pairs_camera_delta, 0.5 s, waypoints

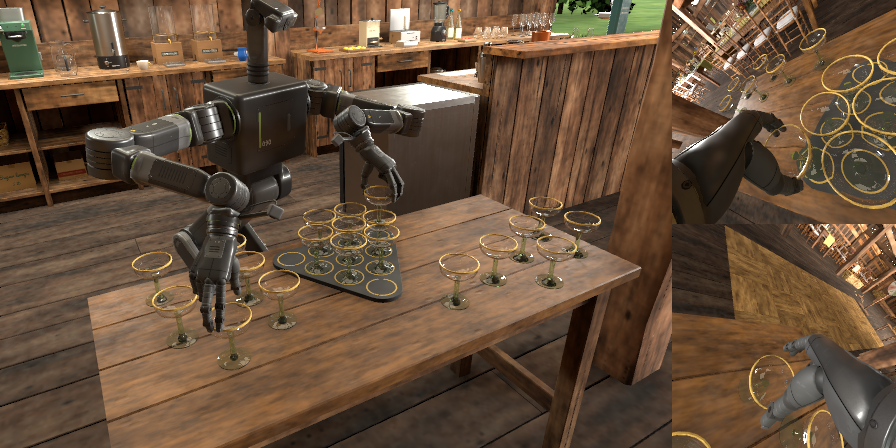R -212 161 953, 2 90 43, -18 43 -88, 96, tips 15 -12 123, 24 106 124, 6 106 126, -10 40 66, -22 39 59. L 124 -87 1411, 2 90 44, -86 -21 47, 78, tips 15 -2 124, 24 -95 125, 6 -95 125, -10 -42 56, -22 -42 51. Base. Camera 1423, -2 -90 -43

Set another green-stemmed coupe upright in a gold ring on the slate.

R: position x=+0 y=+0 z=+1 rotation rx=+0.1 ry=+0.0 rz=+0.0 thumb thumb_x=+0 thumb_y=-1 thumb_z=+0 index index_x=+0 index_y=+1 index_z=+0 middle middle_x=+0 middle_y=+0 middle_z=+0 ring ring_x=+0 ring_y=+0 ring_z=+0 little little_x=+0 little_y=+0 little_z=+0 | L: position x=-1 y=+4 z=+1 rotation rx=-0.1 ry=-0.7 rz=+0.2 grip=-15 thumb thumb_x=+2 thumb_y=-32 thumb_z=-2 index index_x=-1 index_y=+20 index_z=+1 middle middle_x=+0 middle_y=+15 middle_z=-1 ring ring_x=+0 ring_y=+0 ring_z=+0 little little_x=+0 little_y=+0 little_z=+0 | base forward=+0 left=+0 turn_left=+0.0
